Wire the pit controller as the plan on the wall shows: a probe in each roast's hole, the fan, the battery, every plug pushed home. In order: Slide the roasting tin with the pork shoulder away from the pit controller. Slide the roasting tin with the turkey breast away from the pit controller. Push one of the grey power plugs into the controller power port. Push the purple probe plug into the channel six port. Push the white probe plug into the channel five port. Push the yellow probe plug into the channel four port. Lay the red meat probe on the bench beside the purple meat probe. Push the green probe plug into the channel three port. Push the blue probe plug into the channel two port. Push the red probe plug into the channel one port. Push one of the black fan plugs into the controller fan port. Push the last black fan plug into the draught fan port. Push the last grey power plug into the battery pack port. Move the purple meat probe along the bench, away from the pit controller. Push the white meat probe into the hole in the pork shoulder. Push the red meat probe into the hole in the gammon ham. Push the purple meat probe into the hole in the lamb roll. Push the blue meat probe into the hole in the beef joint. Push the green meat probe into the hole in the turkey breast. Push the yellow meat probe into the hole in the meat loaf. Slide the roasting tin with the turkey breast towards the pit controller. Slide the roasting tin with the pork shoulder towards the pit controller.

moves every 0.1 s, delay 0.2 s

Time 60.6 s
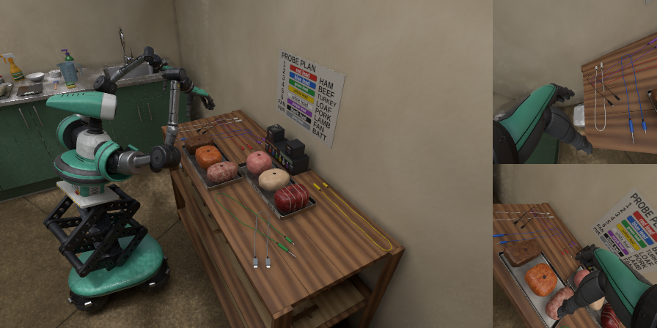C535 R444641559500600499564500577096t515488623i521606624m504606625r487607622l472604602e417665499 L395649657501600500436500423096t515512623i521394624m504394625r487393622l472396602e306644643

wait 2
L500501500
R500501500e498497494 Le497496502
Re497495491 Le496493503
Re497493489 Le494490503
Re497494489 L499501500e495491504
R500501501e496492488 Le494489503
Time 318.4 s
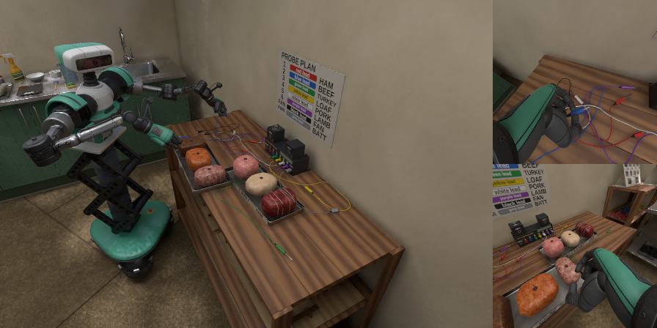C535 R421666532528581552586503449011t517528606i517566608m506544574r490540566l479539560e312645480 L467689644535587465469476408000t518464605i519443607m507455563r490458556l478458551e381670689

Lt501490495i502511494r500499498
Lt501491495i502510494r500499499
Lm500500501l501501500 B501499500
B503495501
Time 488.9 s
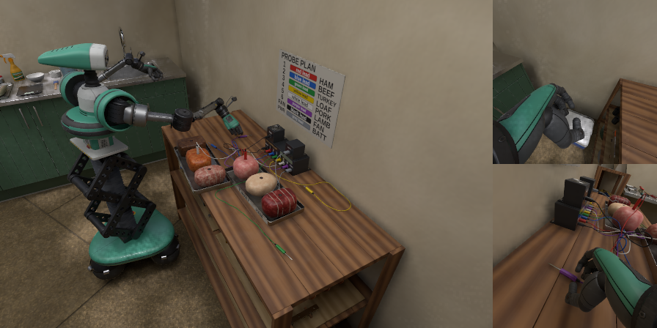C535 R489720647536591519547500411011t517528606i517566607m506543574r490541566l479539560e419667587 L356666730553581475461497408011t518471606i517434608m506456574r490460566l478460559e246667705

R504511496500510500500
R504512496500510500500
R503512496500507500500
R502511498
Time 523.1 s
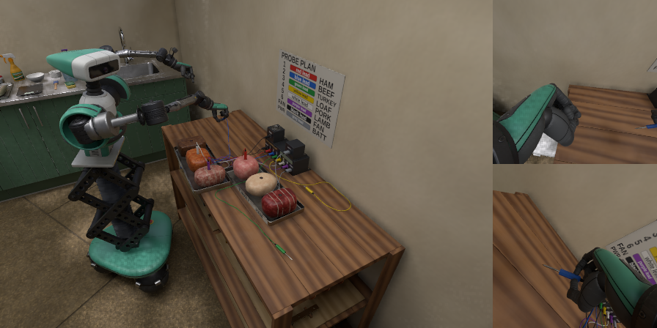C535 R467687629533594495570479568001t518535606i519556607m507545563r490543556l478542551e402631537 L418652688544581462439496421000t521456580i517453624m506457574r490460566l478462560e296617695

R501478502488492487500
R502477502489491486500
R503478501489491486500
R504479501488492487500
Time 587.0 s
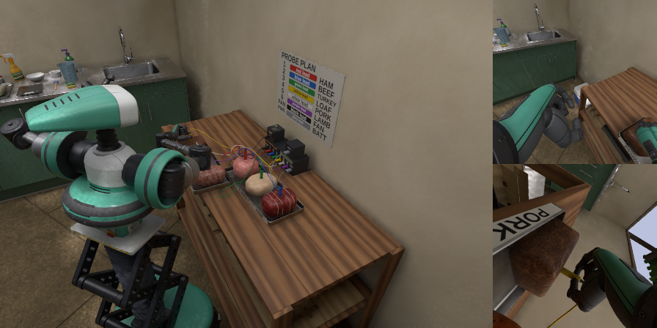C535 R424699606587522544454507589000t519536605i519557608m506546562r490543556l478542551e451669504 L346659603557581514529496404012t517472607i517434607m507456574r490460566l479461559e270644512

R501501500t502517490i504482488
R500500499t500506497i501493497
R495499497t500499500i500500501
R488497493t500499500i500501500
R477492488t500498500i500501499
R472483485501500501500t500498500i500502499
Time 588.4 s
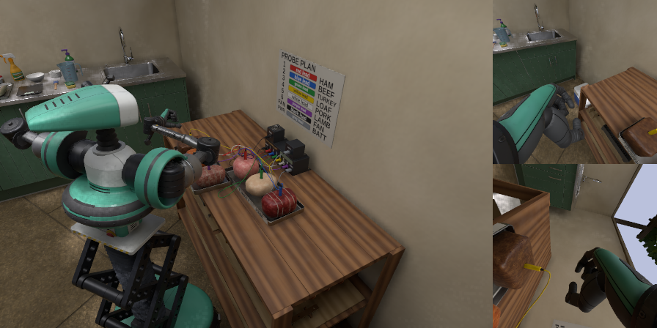C535 R413673587575546549455480587011t518529606i517566608m506543573r490541564l478540557e464662502 L346659603557581514529496404012t517472607i517434607m507456574r490460566l479461559e270644512

R502500481501501506500r500500502l501500501
R501501493
hold
R500501500l500499501
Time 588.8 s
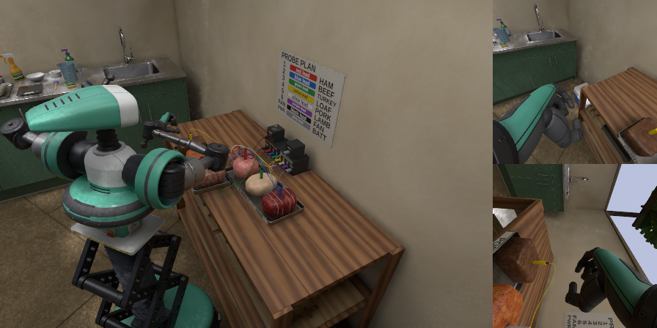C535 R414673577570552550458473587011t518529606i517566608m506543574r490541566l479540559e469665499 L346659603557581514529496404012t517472607i517434607m507456574r490460566l479461559e270644512

hold
hold
B497501498
B490504493
B478508484
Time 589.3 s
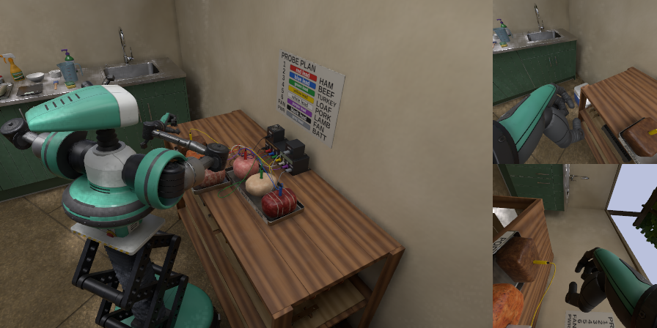C535 R414673577570552549459473587011t518529606i517566608m506543574r490541566l479539560e469666499 L346659603557581514529496404012t517472607i517434607m507456574r490460566l479461559e270644512

B467513475
B458517467
B452520462
B448522459
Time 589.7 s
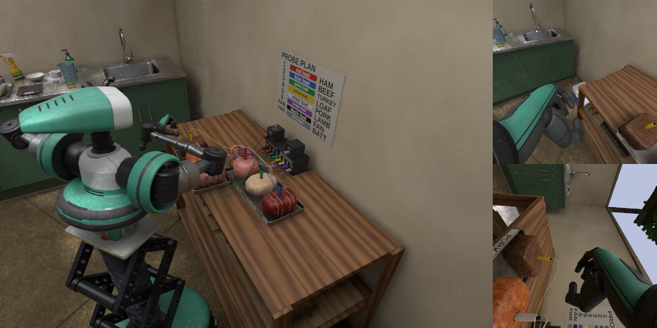C535 R414674568572552545463473589011t518529606i517566608m506543574r490541566l479539560e463666484 L348659598557581511524496403012t517472607i517434607m507456574r490460566l479461559e265644510

B447522459
B449521460
B454518464
B462516470
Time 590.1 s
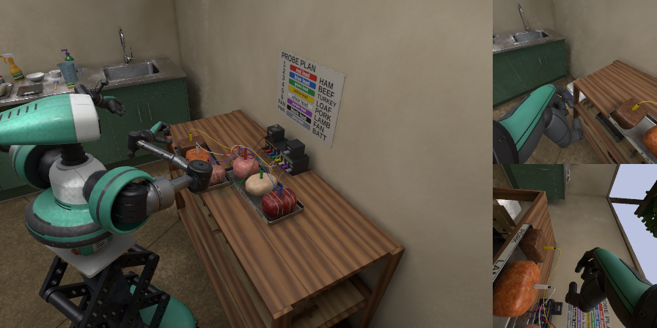C535 R410673548577552537473473593011t518529606i517566608m506543574r490541566l478539560e450666459 L348659585558581504513496401012t517472607i517434607m507456574r490460566l479461559e257644507

B472511478
B483507487
hold
hold
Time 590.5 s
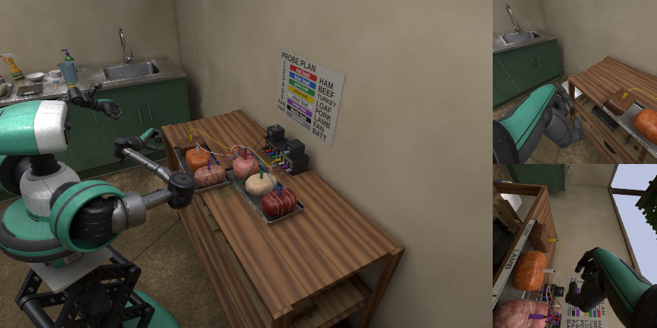C535 R407673534580551531481473594011t518529606i517566608m506543574r490541566l478539560e441666446 L347659576559581500505496400012t517472607i517434607m507456574r490460566l479461559e251644506

hold
hold
hold
hold
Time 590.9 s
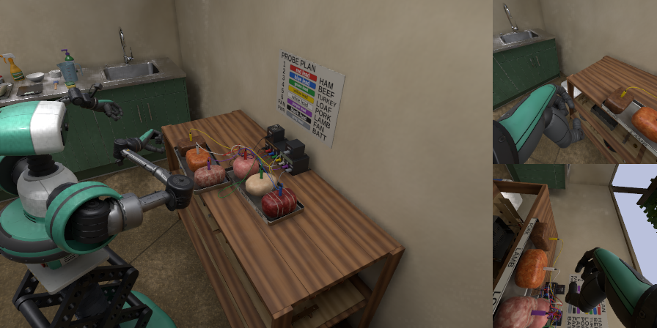C535 R408673534580552531481473595011t518529606i517566608m506543574r490541566l478539560e441666445 L348659576558581499505496400012t517472607i517434607m507456574r490460566l479461559e251644506

Rt510504502i499509505m500500502
Rt533521500i499531510m498508529r500499513l500501503
Rt545539490i503558501m497548551r496522546l498506526
Rt537553476i506559489m497594535r493573549l488538544
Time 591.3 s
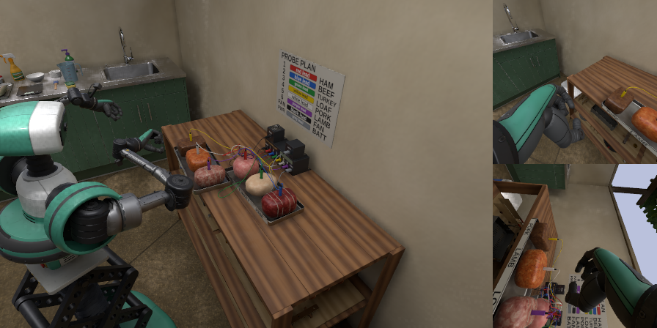C535 R407673534580552531481473594011t523531608i517571611m506543576r490540567l479539560e441666445 L347659576559581500505496400012t517472607i517434607m507456574r490460566l479461559e251644506

Rt511555467i509541484m499595502r492603514l478572527
Rt489541475i507517489m502559480r497576490l482573500
Rt491520485i504506494m501520486l495542487
Rt495503499i499493506m501498501r501504497l500510493
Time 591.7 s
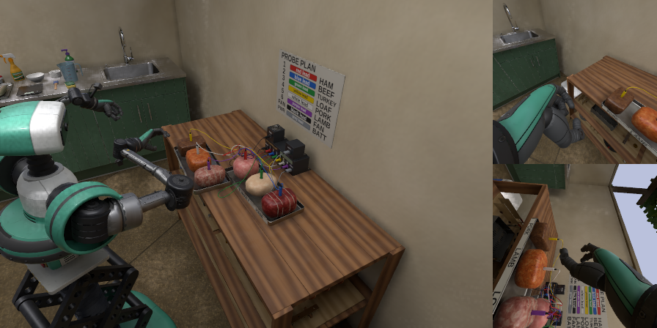C535 R407673534580552531481473594032t568591582i523637604m503638616r482625614l460591604e441666445 L347659576559581500505496400012t517472607i517434607m507456574r490460566l479461559e251644506

Rt500486509i492466522m499465517r500481511l501497503
Rt491472514i491434526m500416505r503436513l506467513
Rt479461510i494426515m502408470r506408481l515432496
Rt467456497i499447503m503438450r506427450l516432468
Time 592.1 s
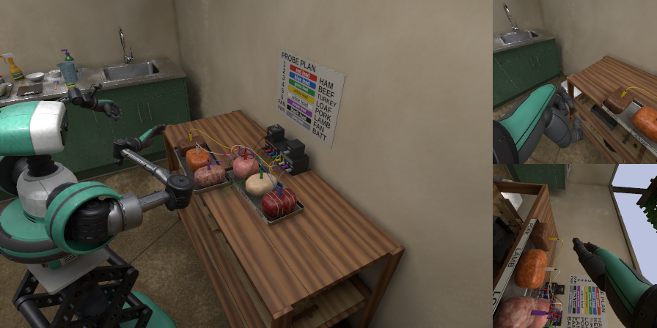C535 R407673534580552531481473594011t558595581i520618617m503624621r483626612l459612594e441666445 L347659576559581500505496400012t517472607i517434607m507456574r490460566l479461559e251644506

Rt475470494m502479462r504467455l506460459
Rt484482494l504491473
Rt494496497i500497499m500499496r500499493l504500490
R501500499t497496498i500494498r500500495l502500495
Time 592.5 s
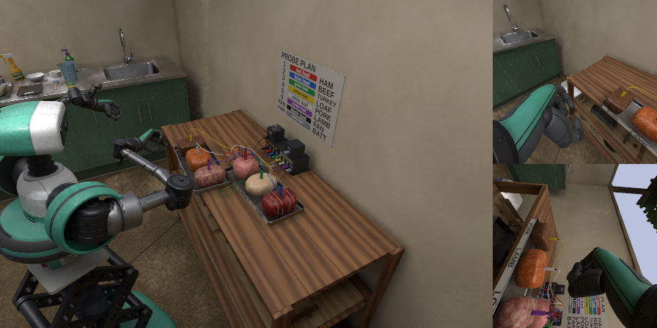C535 R407673534580552531481473594000t526549583i517554626m506544577r490540572l476539566e441666445 L347659576559581500505496400012t517472607i517434607m507456574r490460566l479461559e251644506

R508501491501500502500
R518503482503500505500
R530505471505500508500i500498500
R537507464506500510500
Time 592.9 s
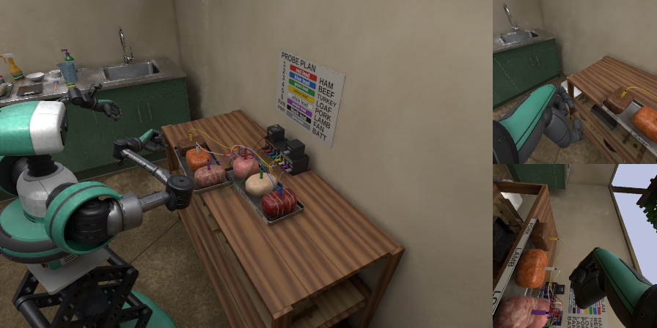C535 R409674532579553531481472594000t522544580i517548625m506543575r490540566l478539560e444667442 L347659576559581500505496400012t517472607i517434607m507456574r490460566l479461559e251644506

R540508460507500511500i500499500e535509443
R541508460507500511500i500501500e532504438
R542509462507501511500e528501433
R543511464507501511500e521498429
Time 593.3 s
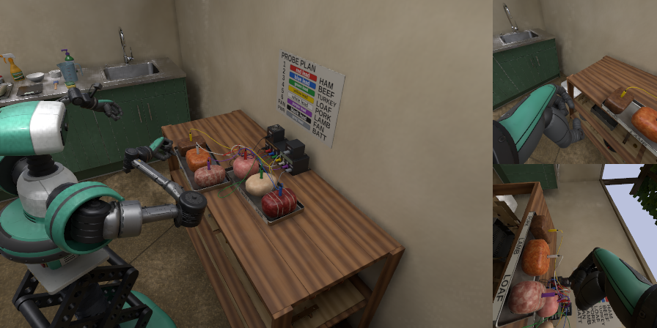C535 R423677518571560537486461591000t521544580i517547624m506543575r490540566l478539559e458671419 L347659576559581500505496400012t517472607i517434607m507456574r490460566l479461559e251644506

R544513467507500511500i500499500e515493427
R546514470506500510500e509488428
R548516473506500510500i500499500e503484433
R549517476507500511500i500501500e498480439
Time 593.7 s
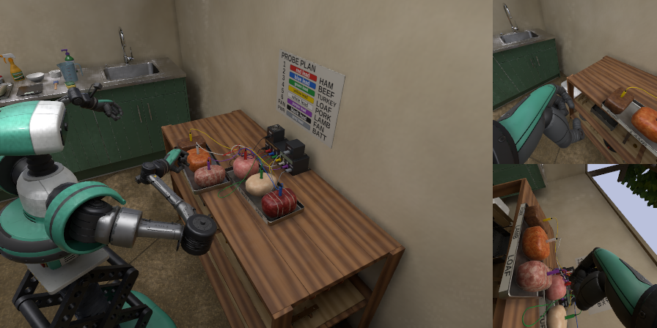C535 R440682504561566543492451587000t521544580i517548624m506543575r490540566l478539559e465669390 L347659576559581500505496400012t517472607i517434607m507456574r490460566l479461559e251644506

R550521480507500511500
R550521483507500511500
R550522486507500511500i500502501
R550524488507500511500i500502501
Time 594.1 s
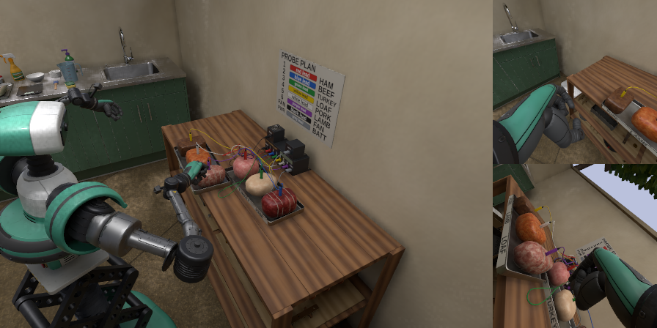C535 R460689495551570550501442581000t521544580i518546624m506543575r490540566l478539559e463661369 L347659576559581500505496400012t517472607i517434607m507456574r490460566l479461559e251644506

R548528494505500508500
R543533502503500505500
R534534511
R526533516
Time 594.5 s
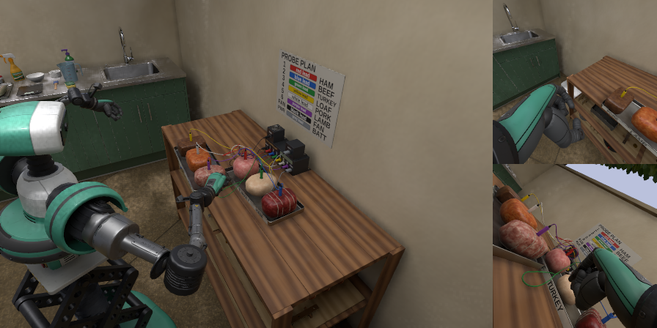C535 R479700492542572556508436576000t521544580i518547624m506543575r490540566l478539559e461661364 L347659576559581500505496400012t517472607i517434607m507456574r490460566l479461559e251644506

R518526516
R512519512e500514516
R506510507
R502503503500500500500
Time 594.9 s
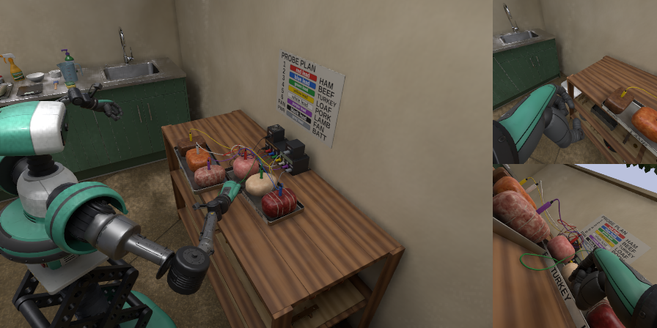C535 R490712498541572556509436576000t521544580i518548624m506543575r490540566l478539559e461670371 L347659576559581500505496400012t517472607i517434607m507456574r490460566l479461559e251644506

hold
hold
hold
hold
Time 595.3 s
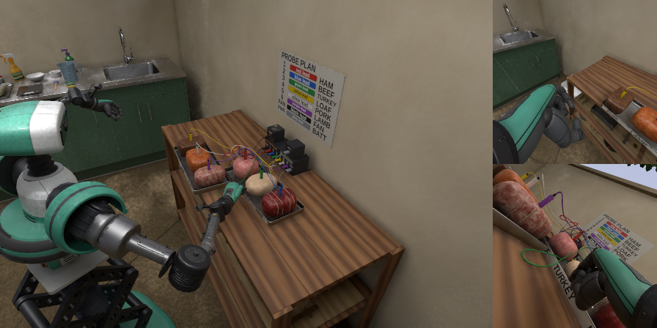C535 R491714499541572556509436576000t521544580i518548624m506543575r490540566l478539559e461670372 L347659576559581500505496400012t517472607i517434607m507456574r490460566l479461559e251644506

hold
hold
R500499499
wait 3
R502506506
R504511512
R504515515
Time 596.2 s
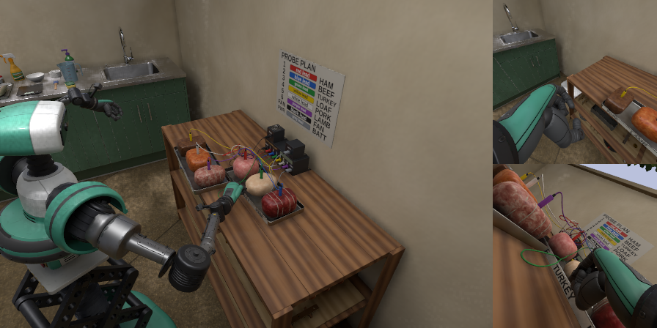C535 R491715499541572556509436576000t521544580i518548624m506543575r490540566l478539559e461671373 L347659576559581500505496400012t517472607i517434607m507456574r490460566l479461559e251644506

R505514514501500500500
R506512512
R508507509
R509503506
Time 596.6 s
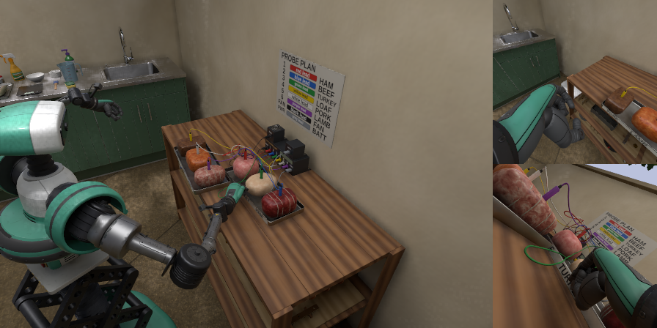C535 R493720505540572557509435575000t521544580i518548624m506543575r490540566l478539559e460677379 L347659576559581500505496400012t517472607i517434607m507456574r490460566l479461559e251644506

R510502505
R512502505i499504501
R515502506
R517502506i498507503
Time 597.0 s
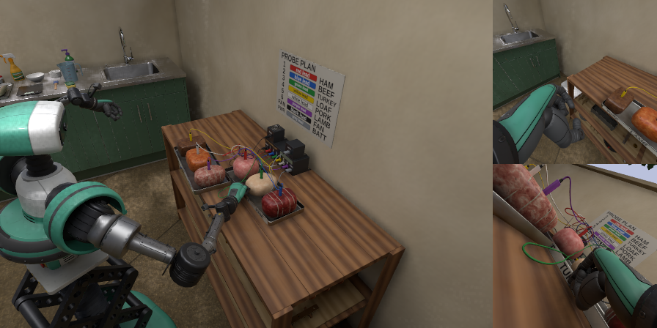C535 R495721507540572557509435575000t521543580i519540621m506543575r490540566l478539559e459679382 L347659576559581500505496400012t517472607i517434607m507456574r490460566l479461559e251644506

R518501506i497512506
R518500506i497514507
R517500507i497515506
R515499508i497516506
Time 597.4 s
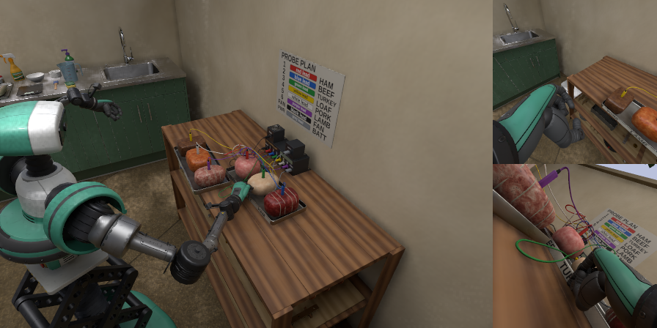C535 R499722509540572557510435576000t521543581i519538620m506543575r490540566l478539559e459680384 L347659576559581500505496400012t517472607i517434607m507456574r490460566l479461559e251644506

R514499507i496518507
R515499507i496520507
R515499507i496521507
R512498506i496522506
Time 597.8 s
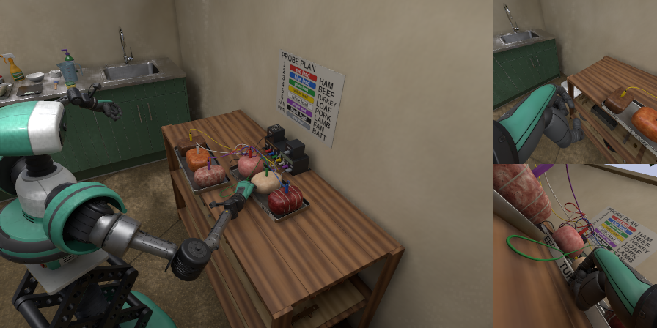C535 R503722511540572557510435576000t521543581i519539621m506543575r490540566l478539559e459681388 L347659576559581500505496400012t517472607i517434607m507456574r490460566l479461559e251644506

Ri496523505
Ri496523505
hold
Ri496521505
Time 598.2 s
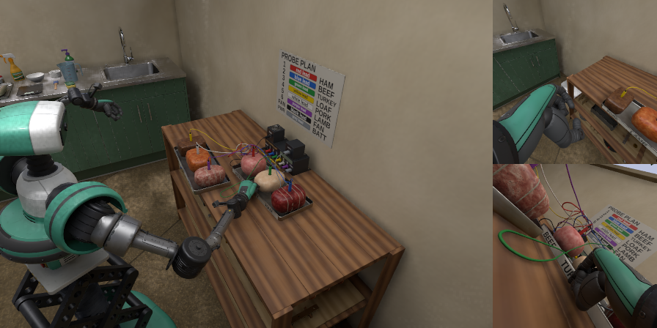C535 R505722512540572557510435576000t521543581i518543623m506543575r490540566l478539559e459682389 L347659576559581500505496400012t517472607i517434607m507456574r490460566l479461559e251644506

Ri496521505
R504496502i496522505
R499495498i495524505
R493493493i495525505
R485489486500501498500
R478486480i497517502
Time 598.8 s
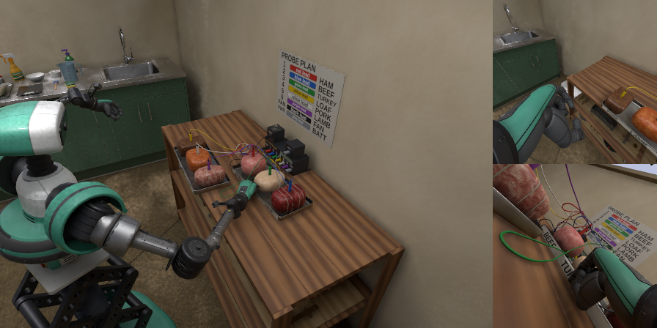C535 R504722512540572557509435576000t521544580i517551625m506543575r490540566l478539559e459680387 L347659576559581500505496400012t517472607i517434607m507456574r490460566l479461559e251644506

R469482473500501500500i500498500e507475467
R464478468500502500500i502488498e505471464
R459476468i502486497e502472466
R455479472500501500500i502488497e499476471
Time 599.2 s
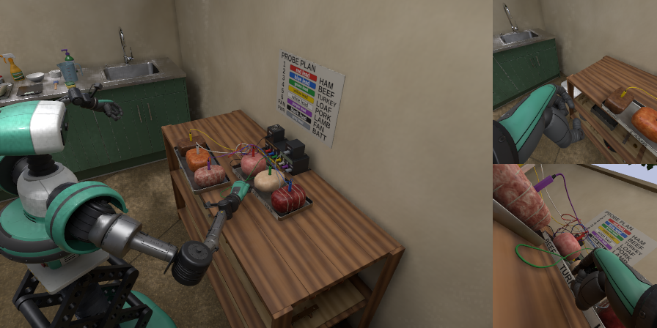C535 R494715503542571556510435575000t521544580i515563628m506543575r490540566l478539559e462671375 L347659576559581500505496400012t517472607i517434607m507456574r490460566l479461559e251644506

R451485478500501501500
R447489484
R444494490500501500500
R443497495500501500500
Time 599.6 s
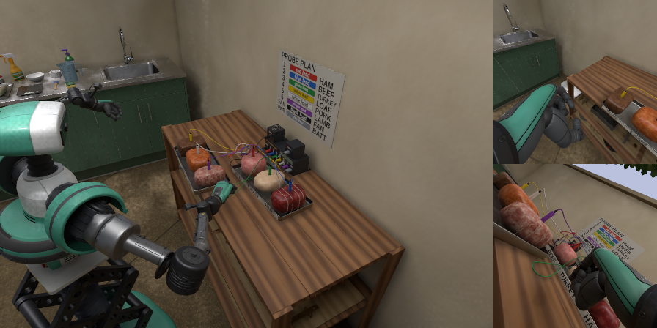C535 R476708492543571555511435575000t521544580i517548625m506543575r490540566l478539559e461664365 L347659576559581500505496400012t517472607i517434607m507456574r490460566l479461559e251644506

R442500500500502500500
R443501505
R445503513e496533531
R449504521500501500500e493537540
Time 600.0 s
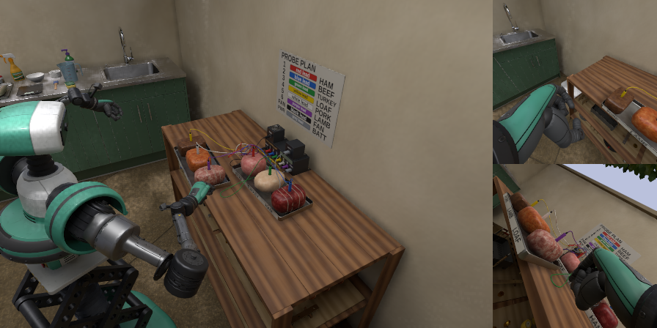C535 R453707491545571555513434574000t521544580i517548624m506543575r490540566l478539559e460672369 L347659576559581500505496400012t517472607i517434607m507456574r490460566l479461559e251644506

R455506531500502500500e488540549
R460507538e482538553
R466508544500501500500e479533555
R471508548500501500500e477526554
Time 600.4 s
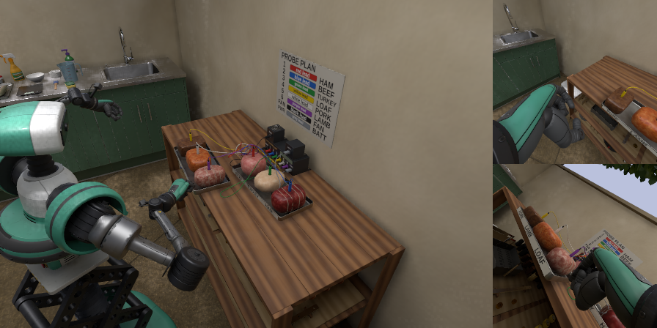C535 R433709500546571554515435574000t521544580i517548624m506543575r490540566l478539559e455687388 L347659576559581500505496400012t517472607i517434607m507456574r490460566l479461559e251644506

R475509550500501500500e475520553
R477508551500501500500e473514551
R478509550500501500500e471509548
R480509550501501500500e471505545
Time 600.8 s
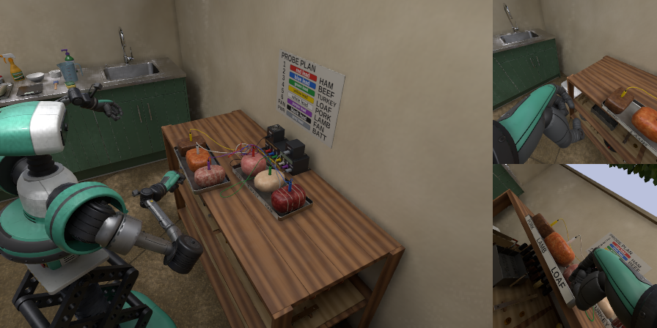C535 R422712520547571552516435574000t521544580i517548624m506543575r490540566l478539559e446696410 L347659576559581500505496400012t517472607i517434607m507456574r490460566l479461559e251644506

R487511547e474501539
R494512542e478498532
R501510534e484496524
R504508524
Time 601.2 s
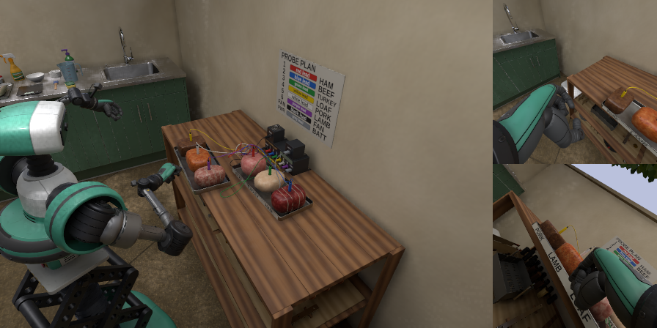C535 R414717540548571552517435574000t521544580i517548624m506543575r490540566l478539559e435697426 L347659576559581500505496400012t517472607i517434607m507456574r490460566l479461559e251644506

R504505513500500501500
hold
hold
hold
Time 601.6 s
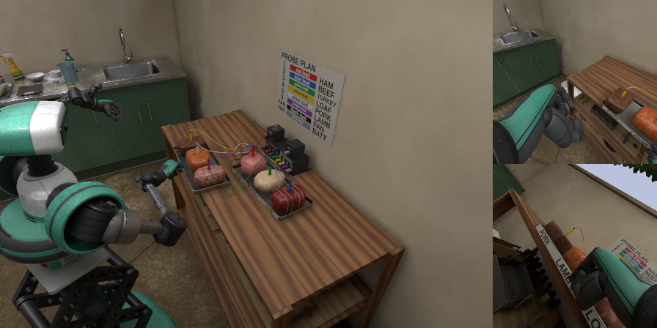C535 R415719549547571552517435574000t521544580i517548624m506543575r490540566l478539559e431696431 L347659576559581500505496400012t517472607i517434607m507456574r490460566l479461559e251644506

hold
hold
R501501500
hold
hold
